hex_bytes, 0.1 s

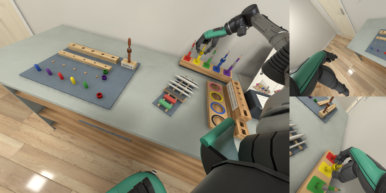R 366 287 613, 5 99 12, -91 -1 42, 23, tips 15 28 125, 24 66 126, 6 66 125, -10 40 66, -22 39 59. L -450 -85 94, 0 100 0, 76 0 -65, 96, tips 15 12 123, 21 -106 124, 4 -106 125, -13 -107 122, -28 -104 102. Base. Head -32 39. Camera 1205, 9 76 64, 99 -12 0

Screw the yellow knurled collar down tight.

80B7FC800804800829FA380081A8008007EA8008007EB800800800800800800800800800800800800800000800800800800800800800800800800800800800800800800800800800800
